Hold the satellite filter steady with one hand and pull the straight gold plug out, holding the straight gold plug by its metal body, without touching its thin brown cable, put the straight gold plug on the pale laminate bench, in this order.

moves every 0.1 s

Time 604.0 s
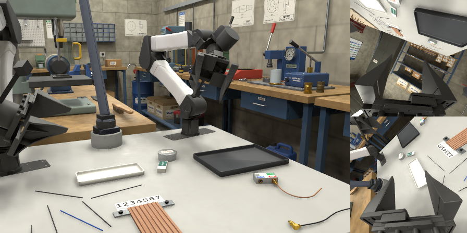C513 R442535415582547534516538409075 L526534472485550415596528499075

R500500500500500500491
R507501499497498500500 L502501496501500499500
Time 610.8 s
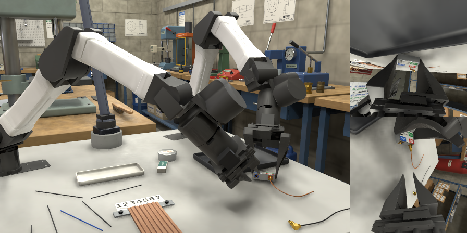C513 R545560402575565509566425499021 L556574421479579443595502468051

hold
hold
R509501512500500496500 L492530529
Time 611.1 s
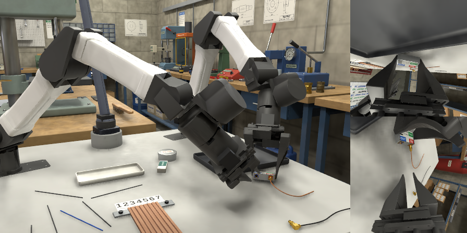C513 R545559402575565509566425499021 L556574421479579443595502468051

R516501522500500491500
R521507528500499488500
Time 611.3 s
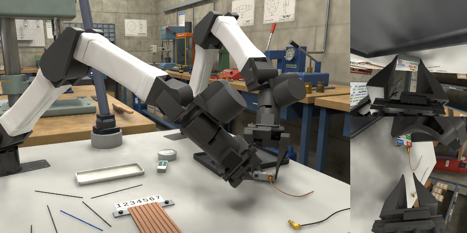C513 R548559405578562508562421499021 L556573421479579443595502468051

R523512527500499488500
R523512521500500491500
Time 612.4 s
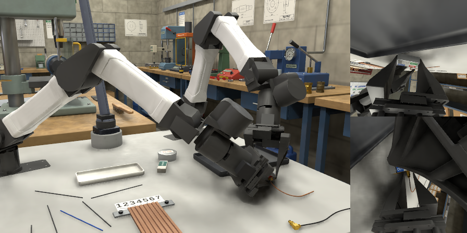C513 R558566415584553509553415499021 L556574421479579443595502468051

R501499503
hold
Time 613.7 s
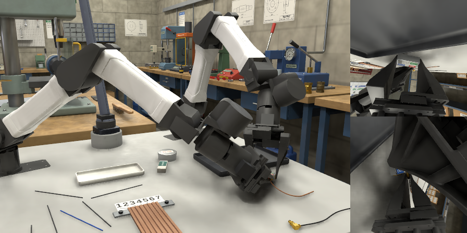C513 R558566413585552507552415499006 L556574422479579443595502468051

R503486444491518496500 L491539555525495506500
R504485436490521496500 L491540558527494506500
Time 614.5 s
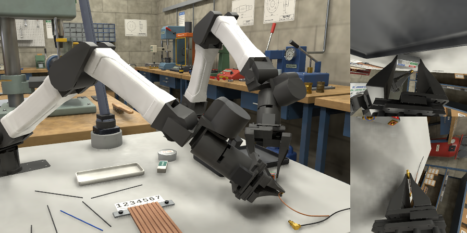C513 R557564395585551485551414496006 L557574423481580443595502470051

hold
R501487504500500499500 L489534548522497505500
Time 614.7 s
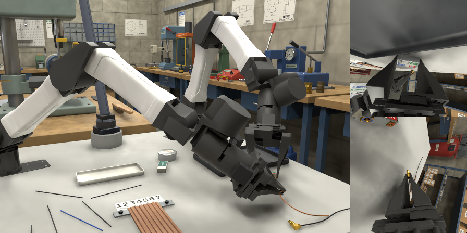C513 R558564395585550485551414497006 L557574423481580443595502470051

R494486506502500502500 L492525534516497504500
R488486509506500507500 L496515521510498502500
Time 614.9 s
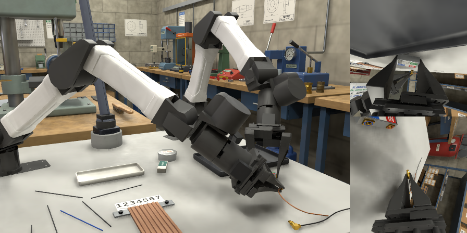C513 R557562396584552485552415495006 L557573423481580443595501470051

R484489512510499511500 L499506508504499501500
R482494515513498515500 L500499503503496500500
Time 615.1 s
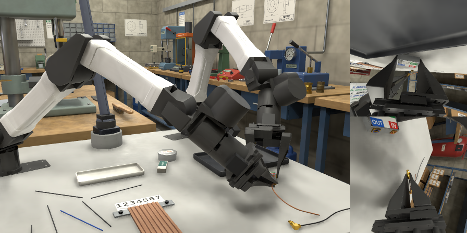C513 R554561397580559489558420490006 L557573422480579442595501469051

R481496518514498516500 L500493502506492499500
R480495518514498517500 L500491501509487498500
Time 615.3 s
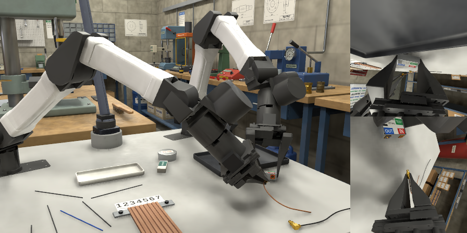C513 R550561400573568496567427484006 L557573423483582445597502475051

R480496517514498517500 L499491497510485498500
R481496517514498517500 L498493493509485498500
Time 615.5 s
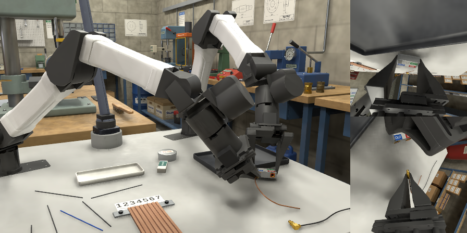C513 R547560403566575502574436479006 L556572423489585449599503484051

R481501517515498517500 L498496491508486498500
R480506516515498517500 L497501493507488498500
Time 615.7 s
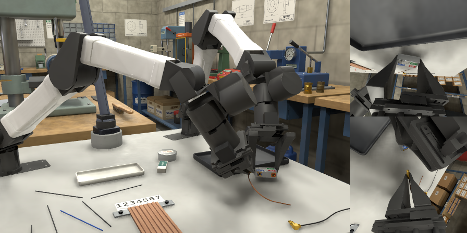C513 R544559406559580510580445476006 L556571421494588452600502492051

R480511515515499518500 L497504494506490498500
R480513513513499517500 L498506496505492499500
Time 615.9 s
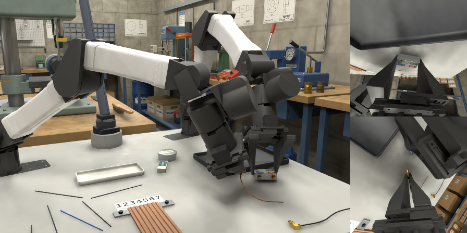C513 R540561409550585517585456472006 L555572421498590456600501498051

R481514512511499514500 L499507496503494499500
R482517510508500510500 L500506497
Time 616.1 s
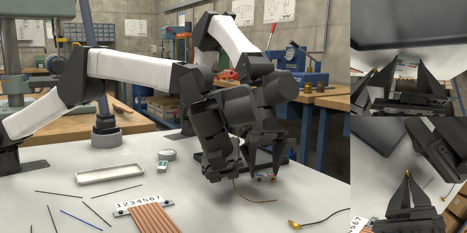C513 R537564411542588523589465470006 L555574421499591458600501501051

R485517508505500505500
R488520506 L501501497500500500500
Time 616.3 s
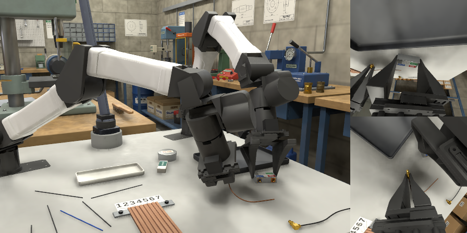C513 R535567412540588525590468470006 L555574421500590457600501502051

R491518504
R495511501
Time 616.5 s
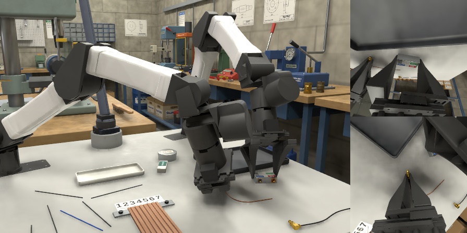C513 R533570413540588526590468470006 L555574420500591458600501502051

hold
hold
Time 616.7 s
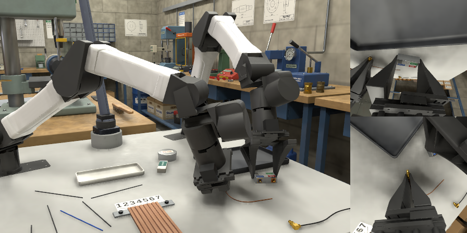C513 R533570413541588525589467470006 L555574420500591458600501502051

R498507500
R498508500
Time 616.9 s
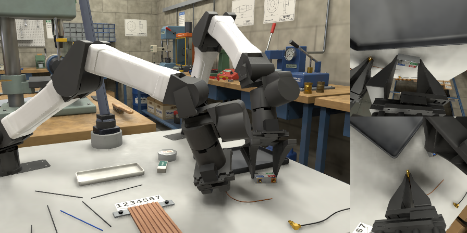C513 R534570413541587526589467470006 L555574420500591458600501502051

hold
hold
hold
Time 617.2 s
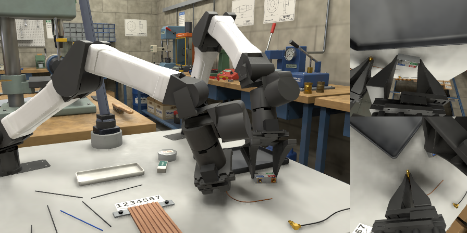C513 R534570413541587526589467470006 L555574420500591458600501502051

R497506500500501502507 L499500499500500500513
R497504500500501502519 L499498499500500500523
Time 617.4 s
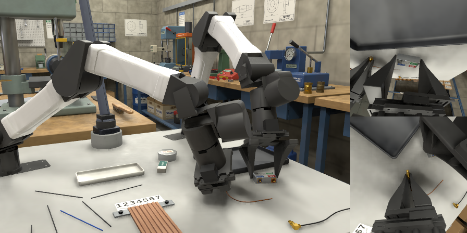C513 R534570413542587526589466470019 L555574420500590457600501501068

L500498499
R494508499500500504500
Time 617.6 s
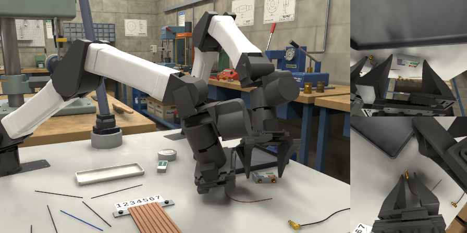C513 R534569413542587526589466469025 L555573420500591458600501502074

hold
R495505500 L499497499
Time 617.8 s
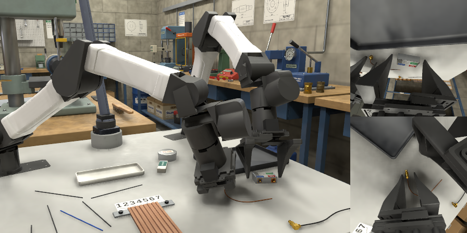C513 R534570413542587526589466469025 L555573420500591458600501501074

R492497496 L500488501
R487487492 L500478504500499500500
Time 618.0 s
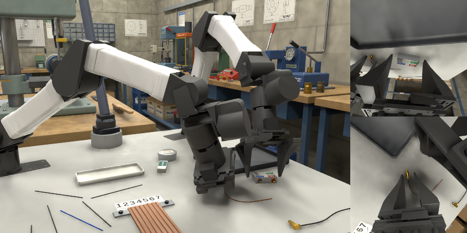C513 R533569413541587526589467469025 L555572421499591458600501502074

R479474487497497502500 L500465510500496499500
R475462484495494500500 L502456515500492499500
